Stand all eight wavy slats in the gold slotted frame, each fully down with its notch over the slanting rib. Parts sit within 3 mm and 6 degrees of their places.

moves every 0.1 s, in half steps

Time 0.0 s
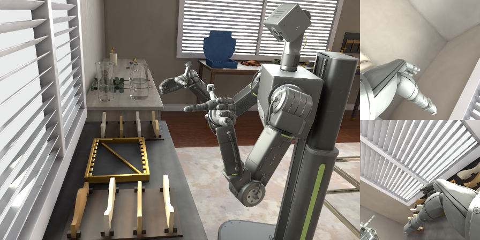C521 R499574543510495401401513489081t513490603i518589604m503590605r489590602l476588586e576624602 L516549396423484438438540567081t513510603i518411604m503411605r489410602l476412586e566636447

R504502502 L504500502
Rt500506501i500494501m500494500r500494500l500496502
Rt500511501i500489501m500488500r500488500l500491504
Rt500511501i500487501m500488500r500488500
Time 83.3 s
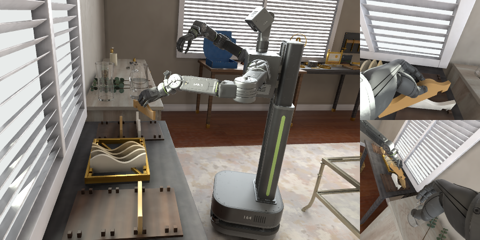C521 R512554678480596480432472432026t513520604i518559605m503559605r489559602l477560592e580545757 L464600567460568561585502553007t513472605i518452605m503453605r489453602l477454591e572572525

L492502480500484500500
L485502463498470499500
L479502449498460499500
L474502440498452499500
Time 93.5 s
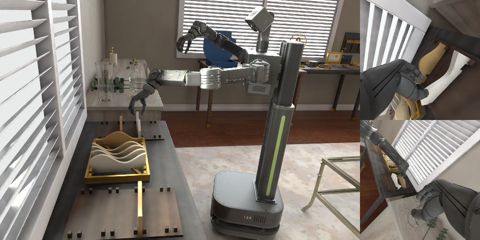C521 R511554678480596480432472432026t513520604i518559605m503559605r489559602l477560592e580545757 L457621575507593463598500519026t512480604i518442605m503441605r489441603l477440591e539570554

L502560501t500498500i500501500m500503500r500504500l500503500
L502546501t500496500i500504500m500505500r500506500l500505500
L501532498t500496500r500506500l500505500
L502518496t500496500i500504500m500505500r500506500l500505500
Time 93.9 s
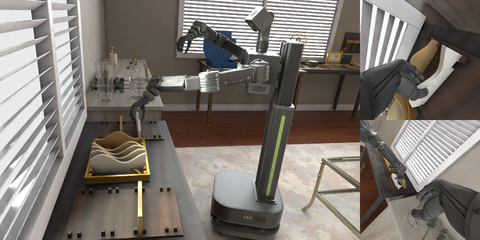C521 R511554678480596480432472432026t513520604i518559605m503559605r489559602l477560592e580545757 L457629575507593463598500519019t512477604i518445605m503445605r489446603l477444591e539573555

Lt500497500i500504500m500505500r500506500l500504500
Lt500497500m500505500r500506500l500504500
L501504498t500496500i500504500m500505500r500506499l500504500
Lt500496500i500504500m500505500r500506499l500504500
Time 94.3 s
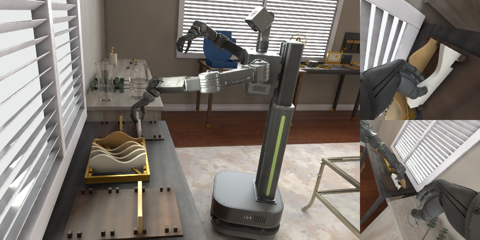C521 R511554678480596480432472432026t513520604i518559605m503559605r489559602l477560592e580545757 L457630575507593463598500519012t512474604i518449605m503451605r489452603l477449591e539574555

Lt500501500i500504500m500505500r500501499l500504500
Li500504501m501500500l500504500
Li500504500l500504500
L501494498i500505500l500504500
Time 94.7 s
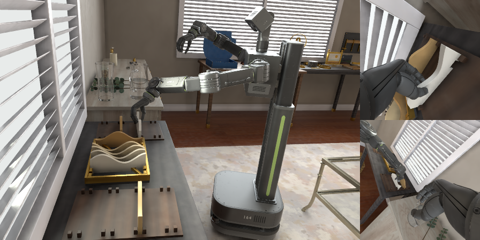C521 R511554678480596480432472432026t513520604i518559605m503559605r489559602l477560592e580545757 L457630575507593463598500519011t512476605i518453606m504452606r489453602l477454591e539574555

L501478498t501495499i500503499m500502499l500504500
L501462498500506500500t501488497i499505498m500504499e503470490
L503448499500516500500t501483495i499507496m500505498r501501500
L503442499500528500500t501483495i499508496m500505498
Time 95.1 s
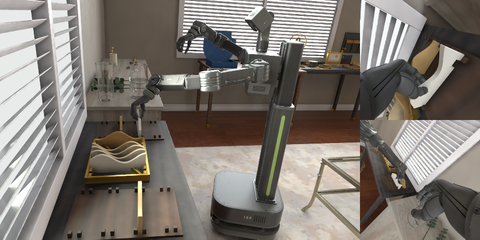C521 R511554678480596480432472432026t513520604i518559605m503559605r489559602l477560592e580545757 L457625575506593463599500516008t513474604i518453606m504453605r489453602l477457592e540571554

L504440500500540500500i499509496
L504440500501546498500t501485495i499510496m500506497
L504440504501550498500
L504442511501550498500
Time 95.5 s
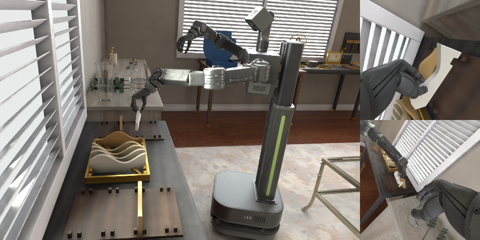C521 R511554678480596480432472432026t513520604i518559605m503559605r489559602l477560592e580545757 L457616575498593462600499493007t513473604i517453605m503453605r490454602l477458591e543567548

L506444519501550498500
L506450528501550498500
L508458538501550498500
L509468545501550498500
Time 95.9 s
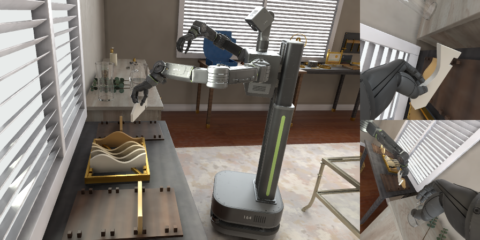C521 R511554678480596480432472432026t513520604i518559605m503559605r489559602l477560592e580545757 L457607580489593464594498466007t513473604i517453605m503453605r490454602l477458591e546565545

L510476550503550499500
L510484555503552499500e499486502
L510492555501552498500t500486495r500501499
L510496556501552498500
